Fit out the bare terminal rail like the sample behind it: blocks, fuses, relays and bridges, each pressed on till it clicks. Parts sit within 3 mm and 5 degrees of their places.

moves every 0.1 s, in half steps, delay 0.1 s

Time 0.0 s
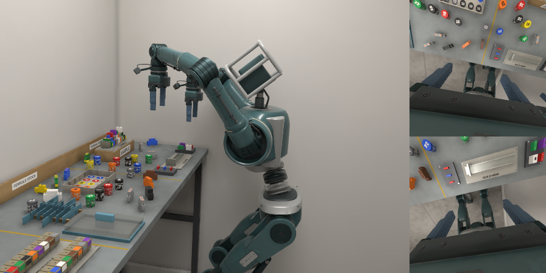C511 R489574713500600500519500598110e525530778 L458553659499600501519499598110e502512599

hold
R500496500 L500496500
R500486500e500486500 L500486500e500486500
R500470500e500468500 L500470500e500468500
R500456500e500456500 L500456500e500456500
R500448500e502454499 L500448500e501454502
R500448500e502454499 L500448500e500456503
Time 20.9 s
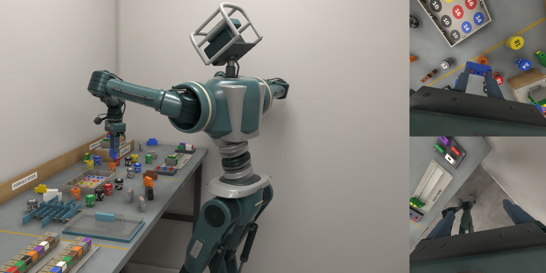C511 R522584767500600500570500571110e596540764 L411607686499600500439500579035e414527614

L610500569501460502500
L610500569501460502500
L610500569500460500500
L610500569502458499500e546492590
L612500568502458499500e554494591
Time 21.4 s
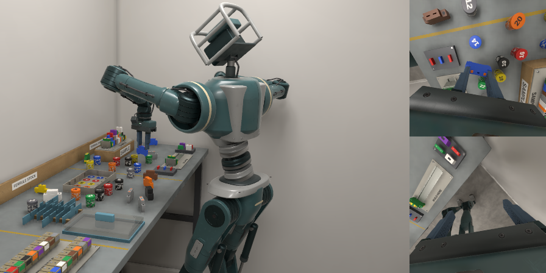C511 R522584767500600500570500571110e596540764 L440607703499600499416500553035e421524636

L610498569501460502500e561496587
L606502567500462500500e566502583
L580514551502472499500e552512564
L548524530502482499500
L518518512
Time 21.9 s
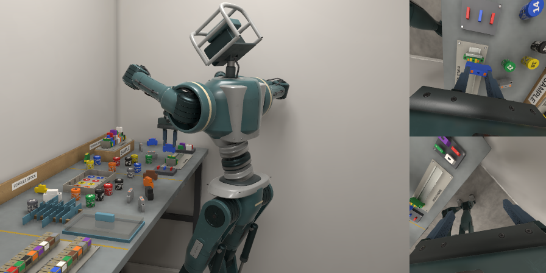C511 R522585767500600500570500571110e596540764 L467608720500600499403500523035e436524658

L502506503
L500500500
hold
L500504500
L499522498
L499542496
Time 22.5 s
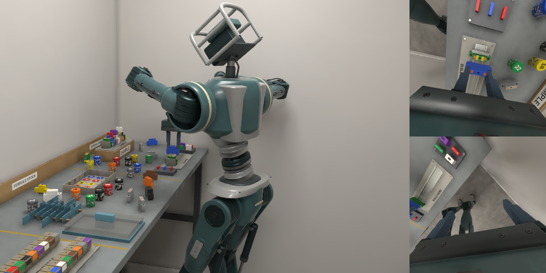C511 R522584767500600500570500571110e596540764 L470611722500600500402500519035e437526660

L500548493
L499542496
L500530497
L500522500
L500518500
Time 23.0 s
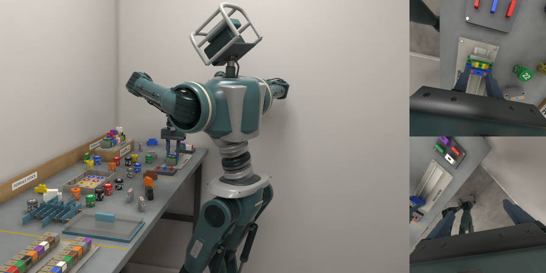C511 R522584767500600500570500571110e596540764 L470620720500600500402500519035e437531662

L500522500
L500530500
L500534500500500500500
L501534502
hold
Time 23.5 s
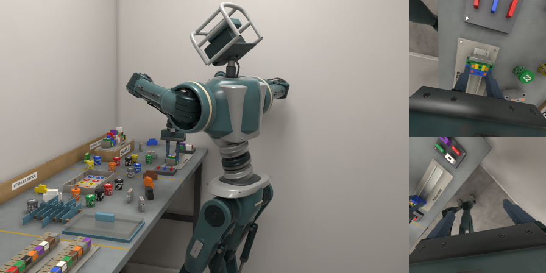C511 R522584766500600500570500571110e596540764 L469621720499600500402499519035e438532662

hold
hold
L501520502
L501508502
L501502502
L501498502
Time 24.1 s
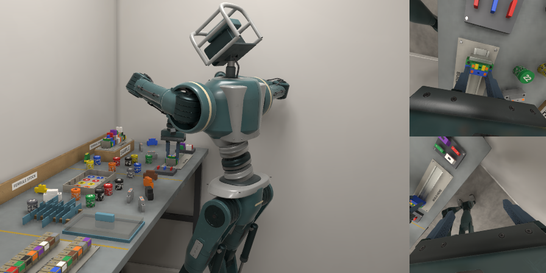C511 R522585767500600500570500571110e596540764 L469621720499600500402499519035e438532662

L502496503
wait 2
R500500500500500500460 L501496502500500500515
R500502500500500500460
R500502500500500500460
R500502500500500500460
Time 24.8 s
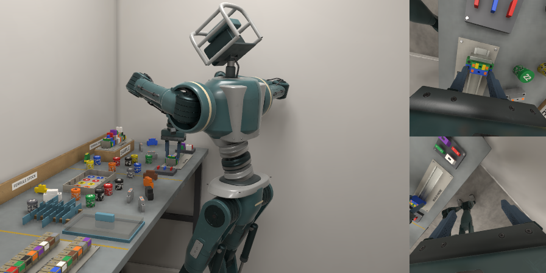C511 R522584767500600500570500571093e596540764 L470621720499600500402499519050e438531662

R500500500500500500462
hold
hold
hold
hold
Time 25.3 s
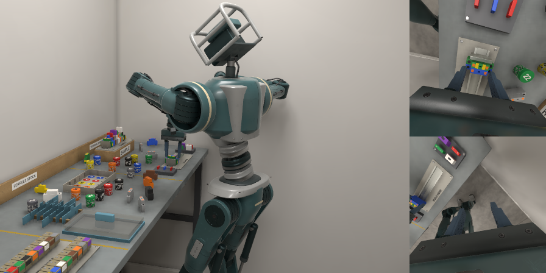C511 R522584767500600500570500571052e596540764 L470621720499600500402499519050e438531662

hold
R498512501504500502500 L498486497
R498532504509500509500 L493460490
R498556504512502514500 L480446465
R497578502513502515500 L460450426
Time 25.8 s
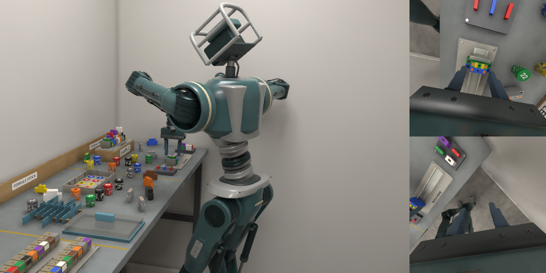C511 R521587767498600503570500571050e597541763 L469617720499600500402499519050e437529660

R495592503515500514500 L441458395e439444403
R495594503515500514500 L434464385500500497500e441448388
R496582505515500514500 L436466384
R498562504515500514500 L438468384
R497536502511500512500 L437466383
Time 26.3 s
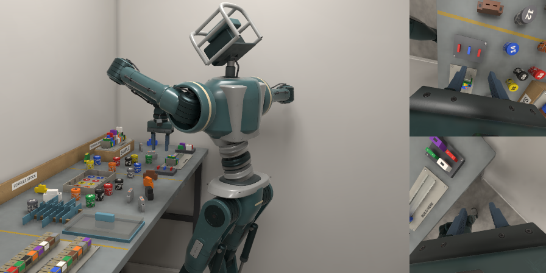C511 R520611768484597516570500571050e604546759 L453605692500600501402500519050e421515629

R497514500 L436468384
R500504500 L436468384
L434468382
L436466384e507530339
L436466384e517556339
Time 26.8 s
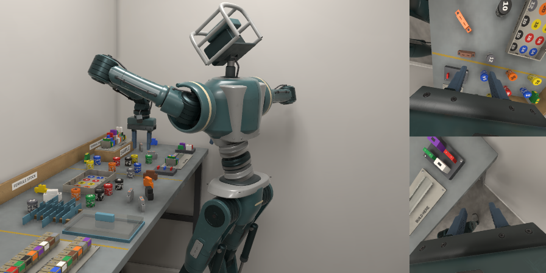C511 R520614768480596519570500571050e605546758 L438597665500600501402500519050e417513598

L436468384497500500500e531564346
L434468382e547564362
L434468382e559562375
L434466382
L443472398
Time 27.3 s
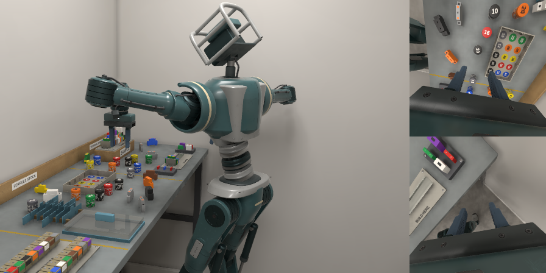C511 R520614768480596519570500571050e605546758 L422588635500600501402500519050e427529560

L454478420
L470486450497500500500
L487494478
hold
hold
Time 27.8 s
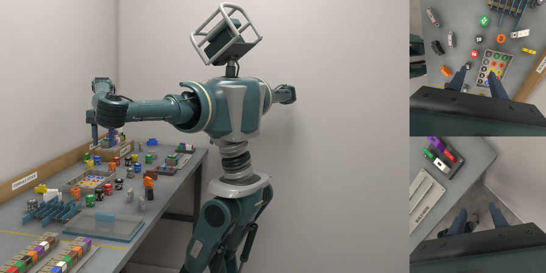C511 R520614768480596519570500571050e605546758 L412583618500600501402500519050e437539547

B500500501
B499500505
B497500514
B495500526
B493500537
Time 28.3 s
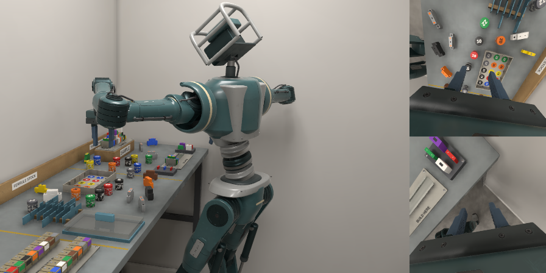C511 R517614768479596519568500573050e601546760 L413583615500600500401500517050e441539543

B490499547
B488499555
B487499564
B487500570
B485499576
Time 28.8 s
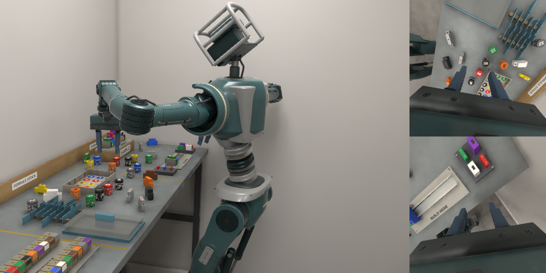C511 R499614759476596515553500585050e581546768 L426583590500600500400500498050e469539523

B484499579
B484499582
L500500500 B484499585
B484499583
B484499581
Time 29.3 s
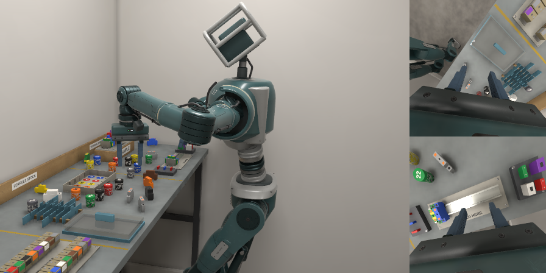C511 R476614743473596508529500596050e556546773 L450584560500600500404500472050e504539508

B484499577
B485499574
B487499568
B488499560
B490500552
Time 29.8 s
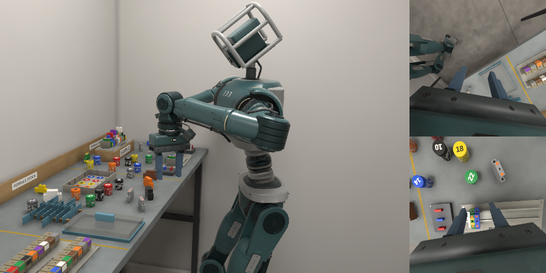C511 R457614718472596500500500600050e522546769 L486584535500600500417500445050e556539502

B491500543
B494500533
B496500522
B498500510
hold
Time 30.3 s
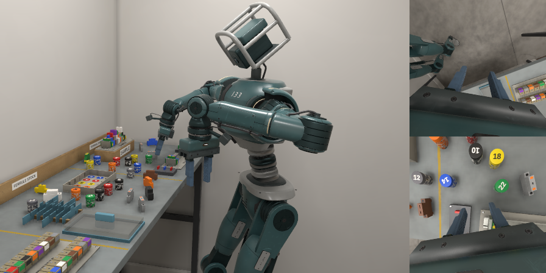C511 R451614706472596496487500599050e512546766 L502584528500600500424500435050e573539503

hold
hold
hold
hold
R494500526500508500500
